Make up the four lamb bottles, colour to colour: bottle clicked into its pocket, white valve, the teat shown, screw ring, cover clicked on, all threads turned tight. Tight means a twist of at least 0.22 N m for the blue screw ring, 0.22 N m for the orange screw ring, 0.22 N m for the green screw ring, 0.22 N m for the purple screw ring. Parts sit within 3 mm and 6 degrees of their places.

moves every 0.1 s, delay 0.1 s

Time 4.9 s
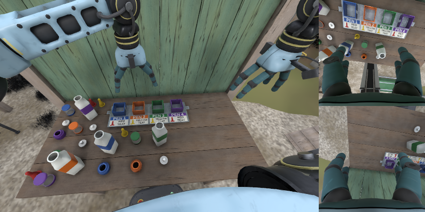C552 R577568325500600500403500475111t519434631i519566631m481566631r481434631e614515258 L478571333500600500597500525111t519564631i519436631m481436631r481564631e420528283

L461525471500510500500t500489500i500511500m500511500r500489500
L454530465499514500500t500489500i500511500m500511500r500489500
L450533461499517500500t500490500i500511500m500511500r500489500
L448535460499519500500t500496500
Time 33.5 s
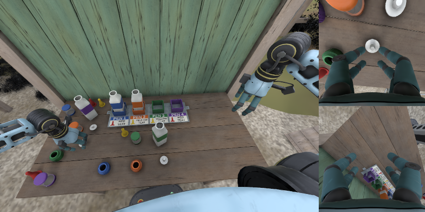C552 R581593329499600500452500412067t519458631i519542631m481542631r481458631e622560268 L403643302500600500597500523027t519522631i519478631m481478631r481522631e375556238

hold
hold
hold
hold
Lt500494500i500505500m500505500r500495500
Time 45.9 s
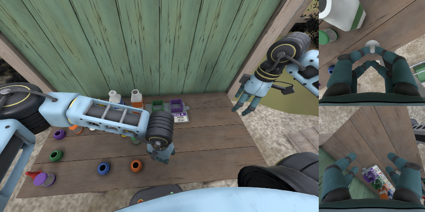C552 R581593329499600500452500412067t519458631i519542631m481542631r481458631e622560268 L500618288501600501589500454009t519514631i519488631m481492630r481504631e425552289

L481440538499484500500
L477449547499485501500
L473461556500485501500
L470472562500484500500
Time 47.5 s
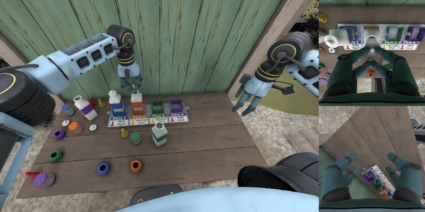C552 R581593329499600500452500412067t519458631i519542631m481542631r481458631e622560268 L468598355501600499600499509009t519514631i519488631m481492630r481504631e428545289

hold
L499501499
hold
hold
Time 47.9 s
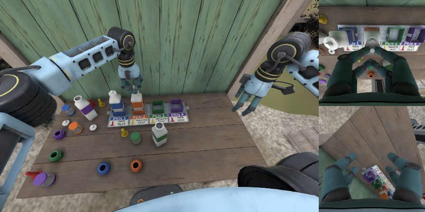C552 R581593329499600500452500412067t519458631i519542631m481542631r481458631e622560268 L467600356500600500600500509009t519514631i519488631m481492630r481504631e428546289

L499503499500499500500
L499506499
L499510499
L499511499
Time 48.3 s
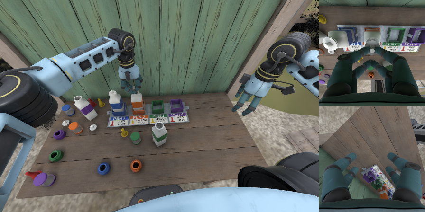C552 R581593329499600500452500412067t519458631i519542631m481542631r481458631e622560268 L467601356500600500600500510009t519514631i519488631m481492630r481504631e428546289

L499512499
L499511498
L500509498
L499507498
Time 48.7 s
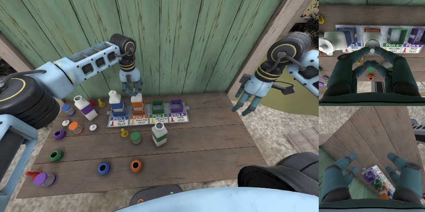C552 R581593329499600500452500412067t519458631i519542631m481542631r481458631e622560268 L467605356500600500600500510009t519514631i519488631m481492630r481504631e428549289

L499504499
hold
hold
hold
Lt500497499i500505498m500504498r500495498
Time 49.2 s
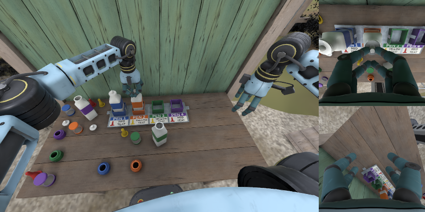C552 R581593329499600500452500412067t519458631i519542631m481542631r481458631e622560268 L467606356500600500600500510010t519514631i519488631m481492631r481505631e428549289

L499499498t500501500i500499500m500501500r500501500
Lt500502500i500498500m500498500r500502500
L499497498t500504500i500496500m500496500r500504500
L499490498t500510500i500490500m500488500r500515500
L499483497500501500500t500508500i500492500m500488500r500515500
L495484491500504500500t500503500r500512500
L490491482500509500500
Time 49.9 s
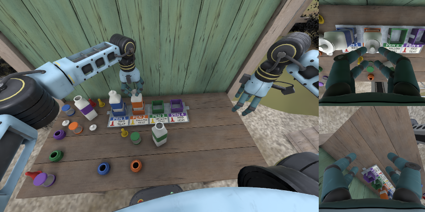C552 R581593329499600500452500412067t519458631i519542631m481542631r481458631e622560268 L467604356500600500600500509026t519523631i519480631m481483631r481516631e428548289

L483504470500522500500
L477517460500535500500
L471529451499549500500
L468535444499557500500
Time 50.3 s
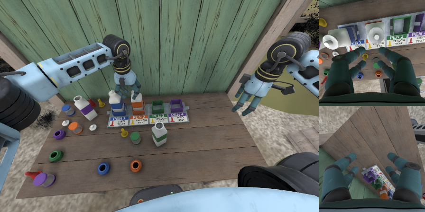C552 R581593329499600500452500412067t519458631i519542631m481542631r481458631e622560268 L463604348500600501599500488028t519522631i519478631m481478631r481522631e417547286

L468538441499561500500e448511469
L469538443499560500500
L474537451499550500500
L479535461499537500500
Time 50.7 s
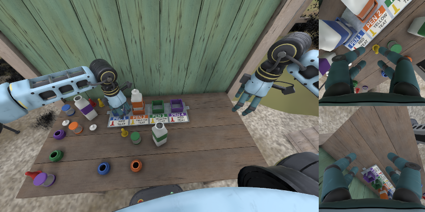C552 R581593329499600500452500412067t519458631i519542631m481542631r481458631e622560268 L453616330500600501571501429028t519522631i519478631m481478631r481522631e399551275

L486531475499522500500
L492526486
L497516494
hold
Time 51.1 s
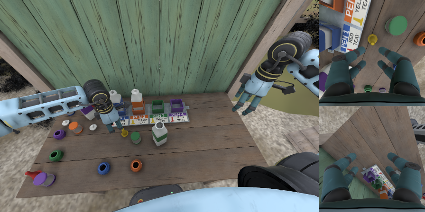C552 R581593329499600500452500412067t519458631i519542631m481542631r481458631e622560268 L448626320500600501544501410028t519522631i519478631m481478631r481522631e392555269

hold
hold
hold
L500507499500501500500
L500516499
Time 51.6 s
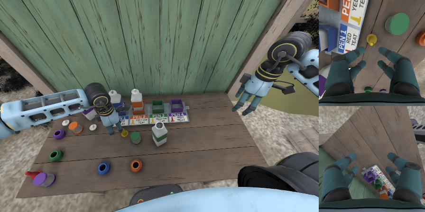C552 R581593329499600500452500412067t519458631i519542631m481542631r481458631e622560268 L448628319500600500543500410028t519522631i519478631m481478631r481522631e392556269

L500524499
L499527499
L499525499
L500520499
